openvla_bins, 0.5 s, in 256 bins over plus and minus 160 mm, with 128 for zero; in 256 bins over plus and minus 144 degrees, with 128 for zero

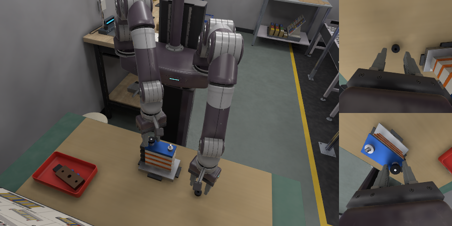R -68 100 814, -6 74 67, -86 30 -40, 38. L 111 262 788, -6 75 66, -81 -42 40, 48. Base. Camera 784, 6 -74 -66

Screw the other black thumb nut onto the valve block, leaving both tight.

128 128 128 131 91 95 102 126 152 149 128 128 128 129 128 128 128
